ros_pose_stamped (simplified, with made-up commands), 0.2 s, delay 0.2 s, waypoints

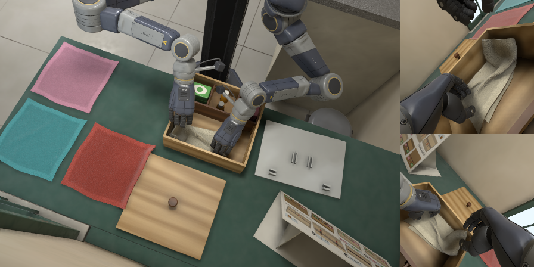R 482 30 177, 2 1 -100, 96 29 2, 26, tips 15 26 124, 21 67 125, 4 67 125, -12 68 122, -27 70 109. L 481 162 43, 5 0 -100, -95 29 -5, 29, tips 14 -25 124, 21 -69 125, 4 -70 125, -12 -69 122, -27 -70 109. Base. Camera 891 154 1130, -36 -6 -93, -33 94 7
right_pose: {position: {x: 0.4816, y: 0.0303, z: 0.1770}, orientation: {x: 0.596, y: 0.803, z: 0.009, w: 0.006}}
right_gripper: {position: 0.0258}
right_thumb: {thumb_x: 0.0150, thumb_y: 0.0263, thumb_z: 0.1244}
right_index: {index_x: 0.0210, index_y: 0.0668, index_z: 0.1254}
right_middle: {middle_x: 0.0039, middle_y: 0.0673, middle_z: 0.1250}
right_ring: {ring_x: -0.0125, ring_y: 0.0677, ring_z: 0.1217}
right_little: {little_x: -0.0272, little_y: 0.0700, little_z: 0.1095}
left_pose: {position: {x: 0.4809, y: 0.1616, z: 0.0430}, orientation: {x: -0.595, y: 0.804, z: -0.016, w: 0.022}}
left_gripper: {position: 0.0289}
left_thumb: {thumb_x: 0.0144, thumb_y: -0.0253, thumb_z: 0.1242}
left_index: {index_x: 0.0211, index_y: -0.0689, index_z: 0.1253}
left_middle: {middle_x: 0.0036, middle_y: -0.0695, middle_z: 0.1251}
left_ring: {ring_x: -0.0125, ring_y: -0.0685, ring_z: 0.1220}
left_little: {little_x: -0.0272, little_y: -0.0705, little_z: 0.1091}
base: {forward: 0.0000, left: 0.0000, turn_left: 0.000}

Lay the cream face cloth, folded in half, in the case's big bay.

right_pose: {position: {x: 0.4807, y: 0.0308, z: 0.1778}, orientation: {x: 0.596, y: 0.803, z: 0.009, w: 0.006}}
right_thumb: {thumb_x: 0.0152, thumb_y: 0.0262, thumb_z: 0.1244}
right_index: {index_x: 0.0210, index_y: 0.0660, index_z: 0.1255}
right_middle: {middle_x: 0.0040, middle_y: 0.0674, middle_z: 0.1250}
right_ring: {ring_x: -0.0124, ring_y: 0.0683, ring_z: 0.1217}
right_little: {little_x: -0.0271, little_y: 0.0702, little_z: 0.1095}
left_pose: {position: {x: 0.4703, y: 0.1420, z: 0.0426}, orientation: {x: -0.595, y: 0.803, z: -0.017, w: 0.028}}
left_gripper: {position: 0.0461}
left_thumb: {thumb_x: 0.0149, thumb_y: -0.0142, thumb_z: 0.1242}
left_index: {index_x: 0.0211, index_y: -0.0798, index_z: 0.1254}
left_middle: {middle_x: 0.0039, middle_y: -0.0802, middle_z: 0.1252}
left_ring: {ring_x: -0.0125, ring_y: -0.0804, ring_z: 0.1215}
left_little: {little_x: -0.0272, little_y: -0.0825, little_z: 0.1092}
base: {forward: -0.0003, left: 0.0004, turn_left: 0.000}
